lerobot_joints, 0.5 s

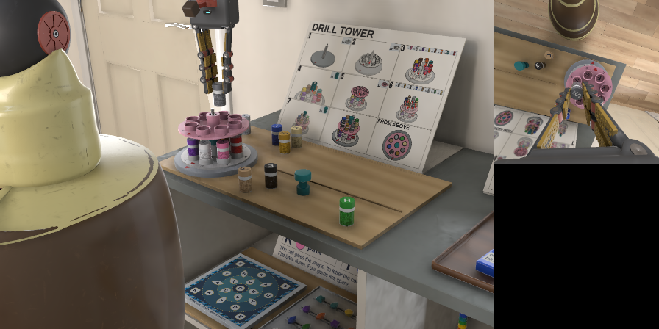R joints -20 9 35 95 0 41 2, 525 183 206, 0 0 -100, -31 95 0, 25. Torso joints 305. Base. Camera -297 -745 550, 64 66 -40, 71 -71 -5
{"j1.pos": -20.2, "j2.pos": 9.0, "j3.pos": 34.8, "j4.pos": 95.1, "j5.pos": -0.1, "j6.pos": 41.1, "j7.pos": 2.2, "grip.pos": 19, "t1.pos": 305.0, "forward.pos": 0.0, "left.pos": 0.0, "turn_left.pos": 0.0}

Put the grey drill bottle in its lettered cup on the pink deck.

{"j1.pos": -20.3, "j2.pos": 12.1, "j3.pos": 36.8, "j4.pos": 94.2, "j5.pos": -0.1, "j6.pos": 36.9, "j7.pos": 2.3, "grip.pos": 13, "t1.pos": 305.0, "forward.pos": 0.0, "left.pos": 0.0, "turn_left.pos": 0.0}
